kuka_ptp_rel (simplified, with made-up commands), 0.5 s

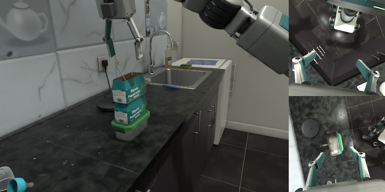R joints 146 30 -135 32 -136 157 55, 624 -565 318, -14 -20 -97, -71 70 -4, 96. L joints 147 0 -82 81 -93 128 -137, 396 -65 321, 0 0 -100, 0 100 0, 144. Torso joints 180. Camera 748 110 405, -25 -91 -33, -96 28 -4

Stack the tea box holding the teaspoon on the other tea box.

R: PTP_REL {A1 7.07, A2 9.99, A3 9.20, A4 23.44, A5 -4.53, A6 -4.07, A7 19.25}
L: PTP_REL {A1 -0.02, A2 0.10, A3 0.04, A4 0.11, A5 0.01, A6 -0.03, A7 0.03}
